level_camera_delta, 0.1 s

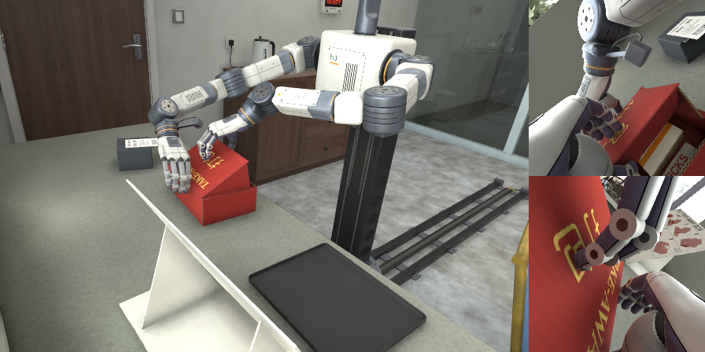R -210 500 934, -1 97 -25, 52 -21 -83, 63, tips 14 8 124, 21 86 126, 4 85 125, -12 86 122, -28 89 109. L -113 433 1008, -17 98 -3, 96 18 20, 43, tips 19 -21 124, 21 -80 125, 4 -77 125, -12 -82 121, -27 -75 110. Base. Camera 1366, 3 44 90, 100 -6 0

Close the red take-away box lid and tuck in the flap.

R500502500500500500499t501501500i501499500m500500500r500500500l500500500 L502506498500500497487t496499499i500504500m500502501r500501500l500500500 B500500500
